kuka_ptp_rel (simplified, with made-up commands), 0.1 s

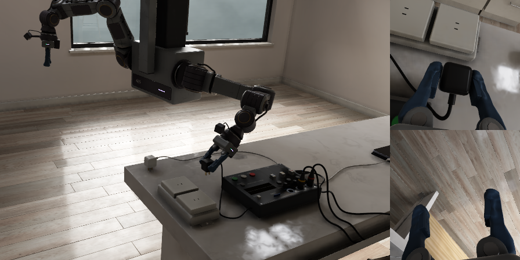R joints 154 -13 -52 101 -61 -50 -143, 372 -330 236, 12 4 -99, -47 -88 -9, 72. L joints 105 124 88 103 62 -18 63, 265 539 88, 71 -14 -70, -19 -98 0, 33. Torso joints 505. Base. Camera 1106 1314 645, -66 -66 -37, -73 68 7

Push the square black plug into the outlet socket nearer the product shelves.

R: PTP_REL {A1 0.00, A2 0.00, A3 -0.05, A4 0.04, A5 0.00, A6 -0.01, A7 -0.07}
L: PTP_REL {A1 -1.13, A2 -3.82, A3 0.68, A4 -5.94, A5 0.29, A6 -1.27, A7 -1.84}
L: GRIP(0.0)
